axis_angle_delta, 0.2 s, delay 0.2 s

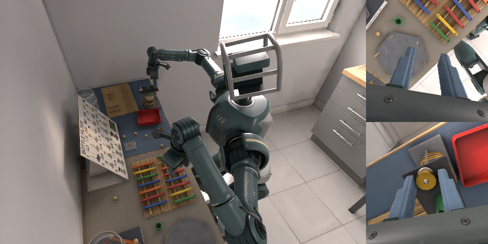R 438 -454 173, 1 0 -100, -8 100 0, 31. L 303 287 340, 13 -11 -98, -65 -76 0, 32. Base. Camera 296 734 979, -2 -72 -69, -100 2 2

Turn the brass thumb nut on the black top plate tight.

right position: 0.0 0.0 0.0; rotation: -0.03 0.12 -0.99 0.2; gripper: 0.0
left position: 0.0 0.0 0.0
base: 0.0 0.0 0.0
